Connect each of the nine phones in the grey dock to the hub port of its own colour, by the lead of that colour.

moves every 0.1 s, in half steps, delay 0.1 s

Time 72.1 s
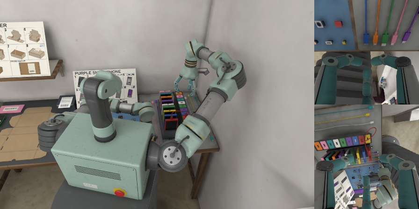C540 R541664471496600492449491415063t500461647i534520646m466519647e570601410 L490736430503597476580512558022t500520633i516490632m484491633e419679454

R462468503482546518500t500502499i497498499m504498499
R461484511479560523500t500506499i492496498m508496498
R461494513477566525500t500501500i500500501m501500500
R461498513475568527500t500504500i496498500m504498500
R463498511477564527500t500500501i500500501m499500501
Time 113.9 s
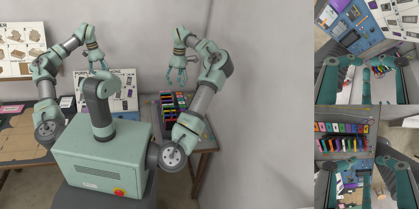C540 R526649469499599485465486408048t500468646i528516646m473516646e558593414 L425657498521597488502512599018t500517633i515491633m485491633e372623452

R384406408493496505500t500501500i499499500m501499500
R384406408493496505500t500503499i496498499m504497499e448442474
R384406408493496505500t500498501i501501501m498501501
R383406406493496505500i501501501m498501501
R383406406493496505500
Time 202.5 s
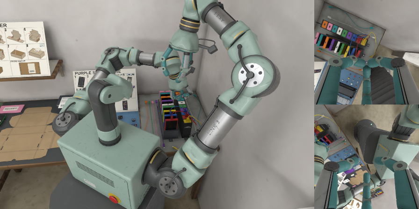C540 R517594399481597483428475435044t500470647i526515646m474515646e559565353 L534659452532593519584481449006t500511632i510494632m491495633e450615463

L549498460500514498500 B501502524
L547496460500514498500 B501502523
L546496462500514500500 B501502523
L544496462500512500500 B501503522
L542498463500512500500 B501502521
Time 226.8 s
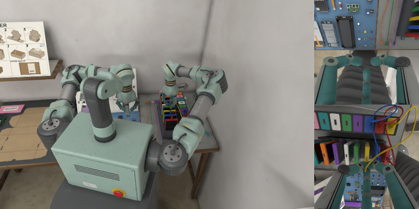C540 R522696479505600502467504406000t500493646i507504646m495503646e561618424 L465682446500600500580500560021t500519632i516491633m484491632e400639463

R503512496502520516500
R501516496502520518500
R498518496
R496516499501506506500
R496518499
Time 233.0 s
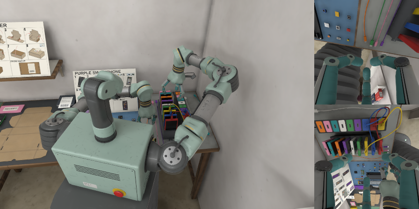C540 R526672477492600504457500410077t500454647i541524646m460523647e568608415 L492711445510598482564507576018t500517633i515491633m485492632e418668460

R520424483494510503500t500512500i490494500m510494500
R507438491487520508500t500512500i490494500m510494500
R488458501477536513500t500511500i490494500m510494500
R473476509470550518500i496498500m504497500
R462490515464558521500i495498500m504497500
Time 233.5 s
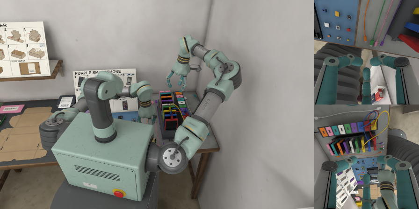C540 R529659475488599498447492416051t500468647i530517647m471517647e567602412 L492711445510598482564507576018t500517633i515491633m485492632e417668460

R456496518461562523500t500503499i497499499m503498499
R456498518461562523500t500506498i493496498m507496498
R458498515465560523500t500502500i499499500m502499500
R465498510472548518500t500498501i500499501m499501501
R474500505479534513500t500497501
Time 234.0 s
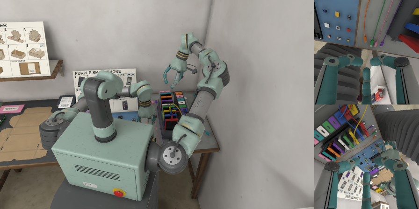C540 R521659479469593482422464448040t500473646i525515646m476513646e559607420 L492711445510598482564507576018t500517633i515491633m485492632e417668460

R484498502489520507500
hold
R496498497
hold
hold
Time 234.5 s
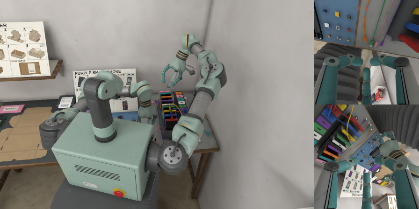C540 R518659479463591480418458460044t500470647i526515647m474515647e558609422 L492711445510598482564507576018t500517633i515491633m485492632e417668460

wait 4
R497498494
hold
hold
hold
B500500499
B500499490
B499497475
R500498496 B498496465
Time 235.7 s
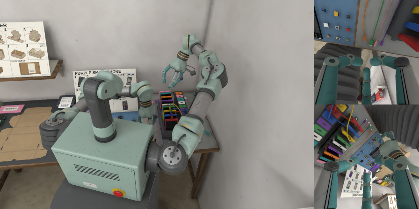C540 R520659478463591481418458462044t500470647i526515647m474515647e559609421 L493711444510598482566507575018t500517633i515491633m485492632e418668460

B498496470
B499498485
hold
hold
hold
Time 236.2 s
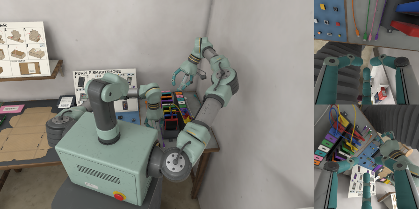C540 R531659472461591484416458467044t500470647i526515647m474515647e565609412 L502711440509598481570507571018t500517633i515491633m485492632e428668462

hold
hold
hold
hold
hold
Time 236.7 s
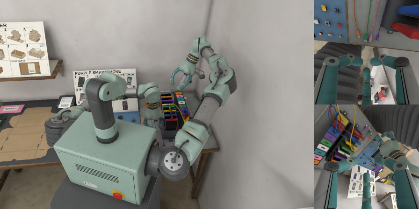C540 R530659473461591483415458467044t500470647i526515647m474515647e565609413 L501711441509598481570507571018t500517633i515491633m485492632e428668462

hold
L498500498
L507510489
L518526480
L529558470
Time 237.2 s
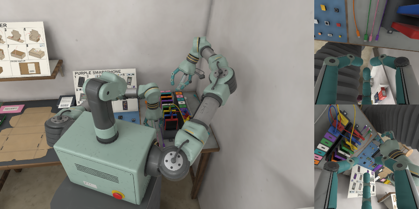C540 R530659473461591483415458467044t500470647i526515647m474515647e565609413 L501711440509598481570507571018t500517633i515491633m485492632e428668462

L538590465
L547612472
L552616483
L552594494
L544564500
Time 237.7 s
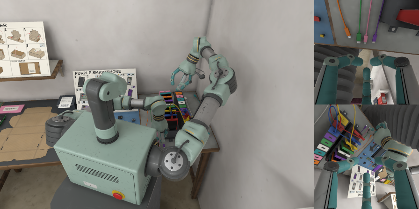C540 R530659473461591483415458467044t500470647i526515647m474515647e565609413 L510729436509598481570508571018t500517633i515491633m485492632e435678457

L530534500
L516514500
hold
hold
hold
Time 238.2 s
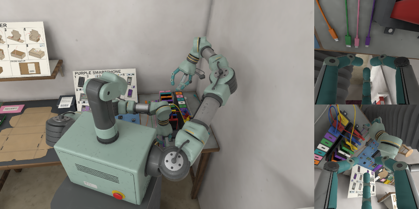C540 R530659473461591483416458467044t500470647i526515647m474515647e565609413 L515736436509598481570507571018t500517633i515491633m485492632e440682454

L499516492500500498500
L500538486500498496500
L501562478501498494500e493554473
L501572476501498494500e491552473
L499560480e494538481
L499542488e497516490
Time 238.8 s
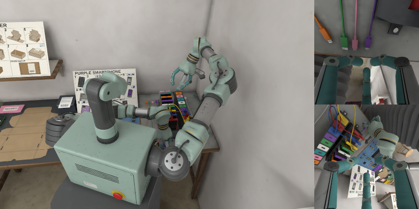C540 R530659473461591483415458467044t500470647i526515647m474515647e565609413 L516743434511598481570506571018t500517633i515491633m485492632e439688451

L498522496e498504498
L498510502
L498502512
L495498521
L494498531
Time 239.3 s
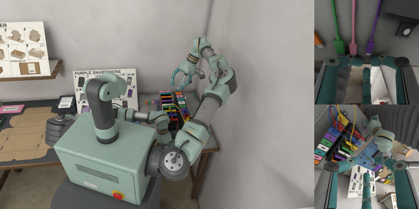C540 R530659473461591483415458467044t500470647i526515647m474515647e565609413 L516749433512598482570505571018t500517633i514491632m485492632e439690450

L492498535
L492498535
L494498531
L495500521i502501501
L497502510
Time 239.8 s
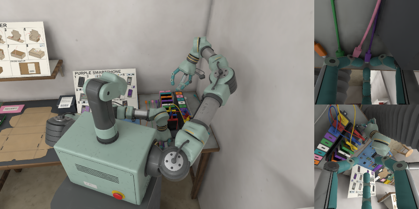C540 R530659473461591483415458467044t500470647i526515647m474515647e565609413 L515749439512598482570505571018t500517633i514491632m485492632e437688451

hold
L498502498i503501502
hold
Li504501502
hold
Li504501503
Li505500503
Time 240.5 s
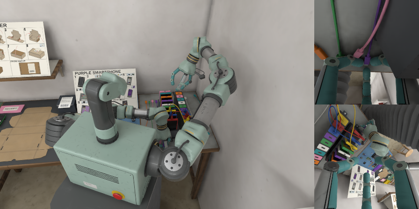C540 R530659473461591483415458467044t500470647i526515647m474515647e565609413 L515749441512598482570505571017t500517633i514491631m485492632e437688451

L498500498
L498498498t500496500i500502502m503502500
Lt500495500i498502501m504502500
L498498498t500495500i497502501
Lt500500499i500501500m501500500
Lt500498498i498503498m502501498
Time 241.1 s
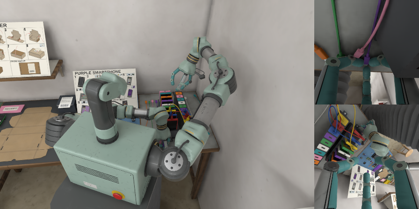C540 R530659473461591483415458467044t500470647i526515647m474515647e565609413 L515749441512598482570505571012t500514633i513492633m488493632e437688452

Lt500497497i496504496m503502497
Lt500497498i497503497
Li496504498
Lt500498499i498503499m500500501
Li499503499m499499501
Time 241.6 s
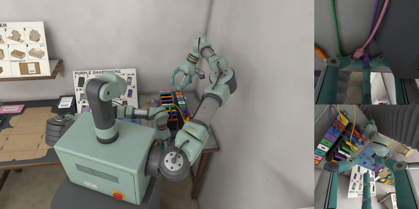C540 R530659473461591483415458467044t500470647i526515647m474515647e565609413 L515749441512598482570505571010t500514632i512491632m491495630e437688452

hold
hold
L498494498t500497499i498504498
L496490499m501501500
L490476499i497504498
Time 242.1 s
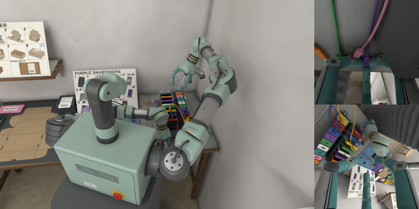C540 R530659473461591483415458467044t500470647i526515647m474515647e565609413 L515749441512598482570505571011t500514633i512491632m490494631e437688452

L482460500t500497498
L468440502
L458420503500502500500
L455394508500506502500
L460370515500510502500
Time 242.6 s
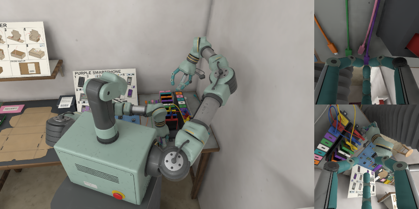C540 R530659473461591483416458467044t500470647i526515647m474515647e565609413 L511742441512598482570505571010t500514633i512491633m491495631e434684455

L468350520499514504500
L475338523499518504500i496506496m501501499e499390536
L479330525499520506500i497505497m501500499
L479328525499520506500
L479326527499520506500m499500500
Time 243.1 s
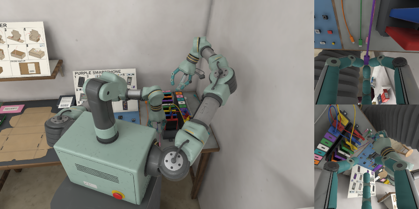C540 R530659473461591483415458467044t500470647i526515647m474515647e565609413 L505715445509598481576506565009t500514633i512491632m492496630e430666462

L479326527499520506500
L479324527501520506500
L481324525504522503500
L481324525512522502500e504354485
L483326522518524502500
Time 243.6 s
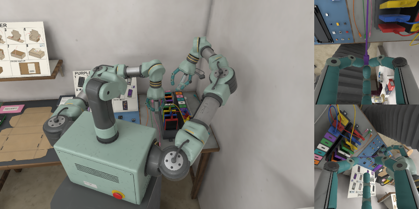C540 R530659473461591483416458467044t500470647i526515647m474515647e565609413 L501681451502598480584509554009t500514633i512492632m491496630e431638465

L483326522524524501500
L483326522528526498500
R494500497 L482326520533528494500
R486504498500502502500 L482328514539534491500i497506497m501500500
R468512502499506504500 L481332510545540486500t500496498i496506496
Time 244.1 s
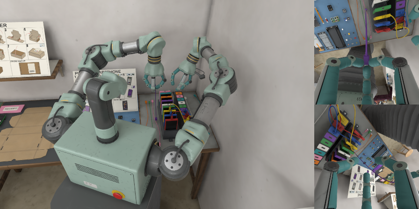C540 R530659473461591483415458467044t500470647i526515647m474515647e565609413 L498648456500600495592502540009t500514633i512492632m491496630e430609458

R450522504497508506500 L481334506550546482500t500495497i495507495m502501499e459396443
R435532508495512507500 L478336505554550479500e449412448
R423538510495512509500 L478340503554552477500t500497498i497505497m499499501
R425536509495512509500 L480352502550550480500
R435532508497510508500 L482372502544542482500
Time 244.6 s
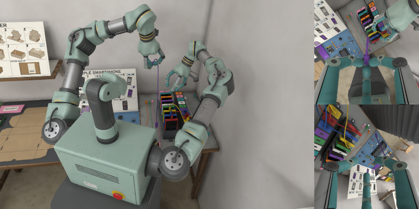C540 R521663474457589483416454473044t500470647i526515647m474515647e564613415 L496617459515596525598482509008t500514633i512492632m493496629e422587447

R454522504497508506500 L488408500533530488500
L494442499521518491500i496506496m501500499
R488504500 Lt500496498m502501499
Lt500495497i495506495
Lt500497498i497505497m499500501
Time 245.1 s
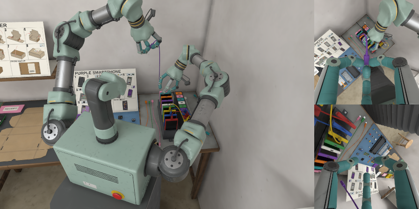C540 R513668476453587484416450478044t500470647i526515647m474515647e562617418 L494599460529587540596475484009t500514633i512492632m493495629e415580442

hold
hold
hold
Lt500496497i496506496m501500499
L498498496t500495497i495506496m502501499
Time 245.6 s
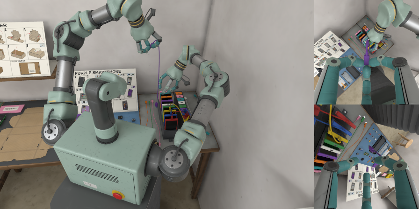C540 R512668476453587484416450478044t500470647i526515647m474515647e562617418 L494599460530587540595475484009t500514633i512492632m492496630e415580442

R501498496
Lt500497498i498505497m499499501
L498498496
Lm498499501
R498496496 Li497505497
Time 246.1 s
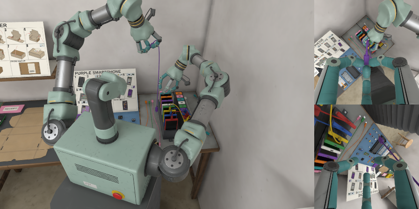C540 R513668476453587484416450478044t500470647i526515647m474515647e562617418 L494599460530587540595475484009t500514633i512492632m493496629e415580442

hold
Lt500496497i495506496m501501499
Lt500495497m502501499
Li494506495
Lt500497498i497505497m499499501
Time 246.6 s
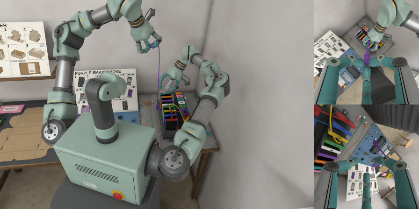C540 R513668476453587484416450478044t500470647i526515647m474515647e562617418 L494599460530587540595475484009t500514633i513492632m493496629e415580442

hold
hold
hold
Li496506497
Lt500496497i495506495m501501499
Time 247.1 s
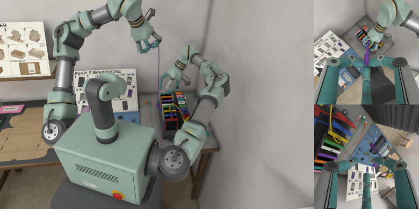C540 R513668476453587484416450478044t500470647i526515647m474515647e562617418 L494599460530587540595475484009t500514633i513492632m492495630e415580442

Lt500495497
Lt500497498i497505497m499500500
hold
hold
hold
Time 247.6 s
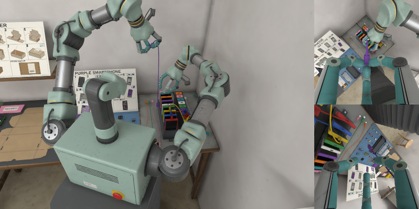C540 R513668476453587484416450478044t500470647i526515647m474515647e562617418 L494599460530587540595475484009t500514633i512492632m492496629e415580442

hold
hold
hold
hold
hold
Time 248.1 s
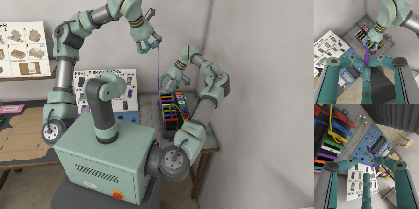C540 R513668476453587484416450478044t500470647i526515647m474515647e562617418 L494599460530587540595475484009t500514633i512492632m492495629e415580442

hold
hold
hold
hold
hold
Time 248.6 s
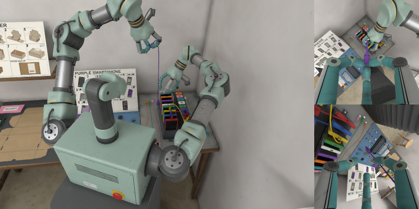C540 R513668476453587484416450478044t500470647i526515647m474515647e562617418 L494599460530587540595475484009t500514633i512492632m492495629e415580442

hold
hold
hold
hold
hold
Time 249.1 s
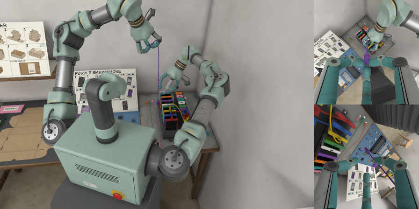C540 R513668476453587484416450478044t500470647i526515647m474515647e562617418 L494599460530587540595475484009t500514633i512492632m492495629e415580442

hold
hold
hold
hold
hold
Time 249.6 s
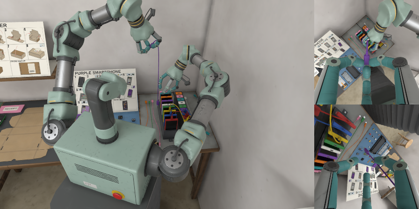C540 R513668476453587484416450478044t500470647i526515647m474515647e562617418 L494599460530587540595475484009t500514633i512492632m492495629e415580442

R496500497500492500500t500501500i499500500m501499500
R492504497500482500500t500504499i494497498m506497498
R483508496500464500500t500503500i497499500m503499500
R477512497500448500500t500503499i495498499m505497499
R471514498502436500500t500499501i501501501m499500501
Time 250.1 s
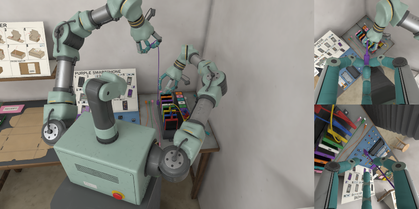C540 R512669476455587479419450469037t500473646i523513646m477513646e559617419 L494599460530587540595475484009t500514633i512492632m492495629e415580442

R471516498500434500500t500499500
R475512497500446500500
R481506496500462500500
hold
R495500493502490500500
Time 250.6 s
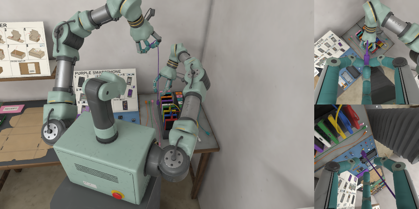C540 R507671476465586464435450443039t500473646i524514647m477513647e544619427 L493599460530587540595475484009t500514633i512492632m492495629e415580442

hold
hold
hold
hold
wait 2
R501498494
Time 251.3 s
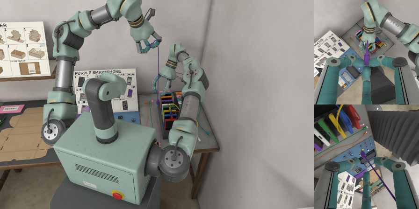C540 R507672475466587464437450440039t500473646i524514647m477513647e542619427 L494599460530587540595475484009t500514633i512492632m492495629e415580442

hold
hold
R497510490t500508500i496497500m505497500
R490522485t500509500
R483540478t500504500i495497500
R479550474t500504500i495497500m505497500
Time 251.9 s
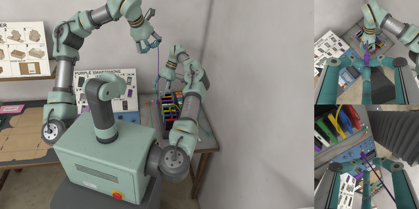C540 R507674475466587464437450440029t500480646i521512647m480511647e543620427 L494599460530587540595475484009t500514633i512492632m492495629e415580442

R481550476t500500501i499499499m501499499
R483540480t500504499i495497498m505497498
R490524485500500500500t500501500i498499500m502499500
Rt500503499i496498499m504498499
Rt500505498i493496497m507496497
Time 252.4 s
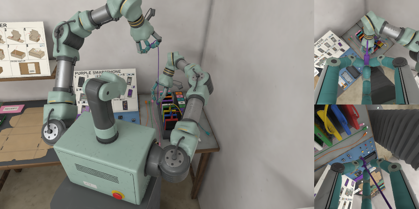C540 R504682471466587463437450440020t500482646i516509646m485508646e548623426 L494599460530587540595475484009t500514633i512492632m492495629e415580442

Rt500501500i499500500m501500500
Rt500503499i497498499m504498499
Rt500502501i500500502m500500502
Ri499499502m501499502
Rt500502501i499499501m501499501
